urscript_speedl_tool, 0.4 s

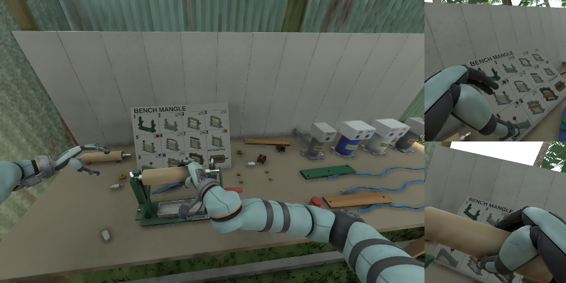R -94 381 352, -64 63 44, -4 -60 80, 36, tips 12 14 104, 17 64 105, 3 62 105. L -370 376 399, 68 68 27, -16 50 -85, 61, tips 13 -2 105, 18 -76 106, 4 -77 105. Base. Camera 575, 1 59 81, 100 -1 0

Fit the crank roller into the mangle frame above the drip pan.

speedl(in_tool([-0.024, -0.027, 0.029, 0.00, 0.01, 0.00]), a=5) # right
rq_move(188) # right
set_thumb([0.000, 0.000, 0.000]) # right
set_index([0.000, 0.000, 0.000]) # right
set_middle([0.000, 0.000, 0.000]) # right
speedl(in_tool([0.000, 0.000, 0.000, 0.00, 0.00, 0.00]), a=5) # left
rq_move(61) # left
set_thumb([0.000, 0.000, 0.000]) # left
set_index([0.000, 0.000, 0.000]) # left
set_middle([0.000, 0.000, 0.000]) # left
set_base([0.000, 0.000, 0.000])
